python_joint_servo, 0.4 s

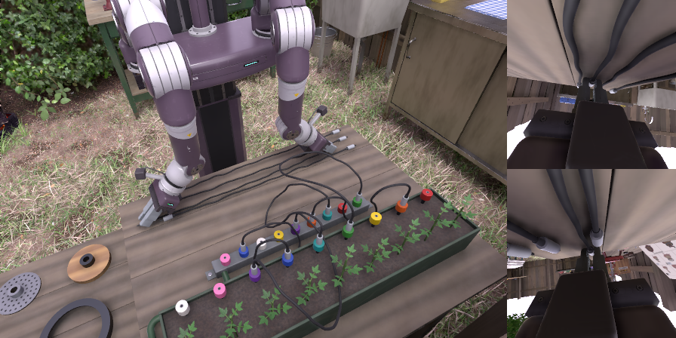R joints 0 65 41 90 -105 50 22, 312 -352 18, 2 -73 -68, 100 2 1, 11. L joints -18 60 50 81 -81 44 14, 302 271 19, -2 73 -68, -100 -2 1, 11. Torso joints 866. Base. Camera 920 -247 706, -66 25 -70, 42 91 -6
right.servo_j([-0.001, 1.130, 0.713, 1.574, -1.840, 0.864, 0.377])
right.gripper.move(0.011)
left.servo_j([-0.319, 1.043, 0.871, 1.419, -1.407, 0.775, 0.247])
left.gripper.move(0.011)
torso.move(0.866)
base.move(0.000, 0.000, 0.000)

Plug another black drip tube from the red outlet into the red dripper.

right.servo_j([-0.004, 1.075, 0.728, 1.616, -1.849, 0.859, 0.401])
right.gripper.move(0.000)
left.servo_j([-0.321, 0.981, 0.889, 1.465, -1.417, 0.765, 0.266])
left.gripper.move(0.000)
